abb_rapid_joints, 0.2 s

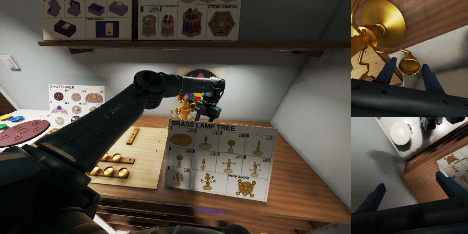R joints 157 70 -126 100 -64 115 -151, 349 -400 416, -1 0 -100, 0 100 0, 110. L joints 100 4 -119 43 -62 92 12, 574 111 178, -20 11 -97, -36 -93 -4, 55. Torso joints 409. Base. Head 25 35. Camera 109 37 554, 74 35 -57, 42 -91 0
T_ROB_R: MoveAbsJ [157.3,70.0,-125.7,100.3,-63.9,115.3,-150.9], vmax, fine, tool0;
T_ROB_R: g_MoveTo 110.0;
T_ROB_L: MoveAbsJ [99.9,4.2,-118.8,42.6,-61.5,92.3,12.2], vmax, fine, tool0;
T_ROB_L: g_MoveTo 55.2;
Set_torso [409.4];
Set_base [0.0,0.0,0.0];
Set_head [25.0,35.1];

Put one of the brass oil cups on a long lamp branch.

T_ROB_L: g_MoveTo 55.5;
Set_base [0.0,-0.1,0.0];
Set_head [24.9,35.0];
